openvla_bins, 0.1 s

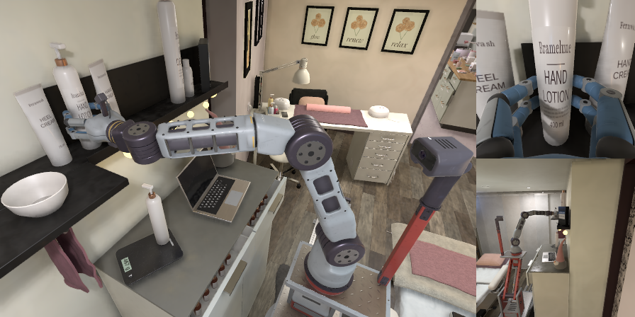R -428 -116 682, -84 -32 43, 54 -48 70, 45, tips 19 -31 146, 18 30 146, -18 30 146, -18 -31 146. Base. Camera 1989, 1 -82 -57

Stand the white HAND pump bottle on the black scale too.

128 125 126 128 128 128 58 128 128 128 128 128 128 128 128 128 128 128 128 128 128 128
